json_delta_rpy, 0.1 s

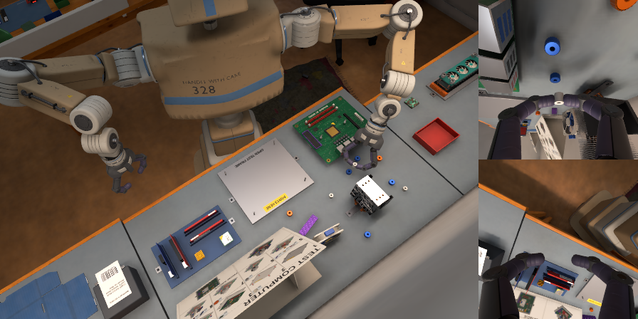R 304 -335 995, 0 0 -100, -71 71 0, 38, tips 0 -28 130, 0 27 130. L 376 376 848, 38 -42 -82, 75 66 1, 8, tips 0 14 129, 0 -11 130. Base. Camera 788 -37 1866, -47 3 -88, 22 97 -8

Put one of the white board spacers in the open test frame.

{"right": {"grip": 0.31}, "left": {"position": {"x": -5.5, "y": -17.0, "z": 0.7}, "rotation": {"roll": -0.1, "pitch": -0.2, "yaw": -1.4}, "grip": 0.00}}
